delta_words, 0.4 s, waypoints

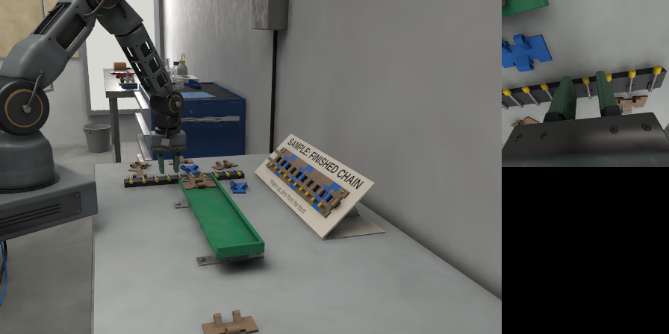R -227 400 1287, 0 100 -1, -95 0 -30, 30. Base. Camera 459, 1 29 96, 100 -2 0

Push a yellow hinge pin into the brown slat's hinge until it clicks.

R down 8 away 1 tipaway 0
